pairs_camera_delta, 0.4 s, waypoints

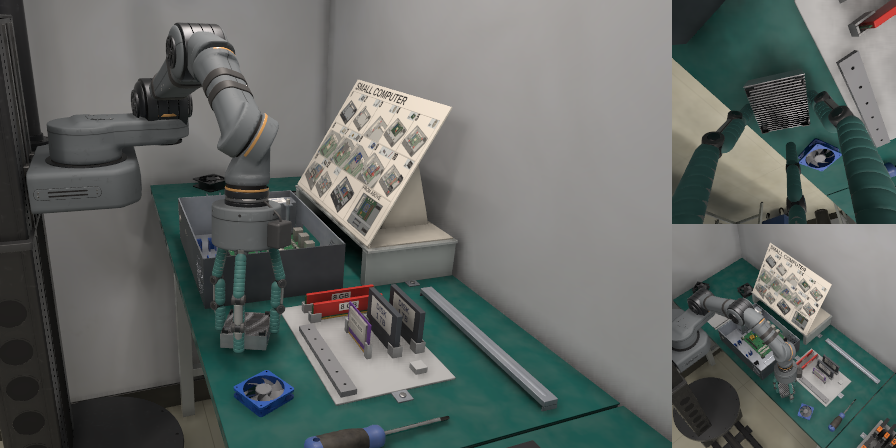R -140 163 852, -5 97 22, 87 -6 49, 82. Base. Camera 491, 5 -93 -35

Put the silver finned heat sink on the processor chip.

position x=+4 y=-72 z=-8 rotation rx=+0.4 ry=-2.4 rz=-1.2 grip=-8 | base forward=+0 left=+0 turn_left=+0.0
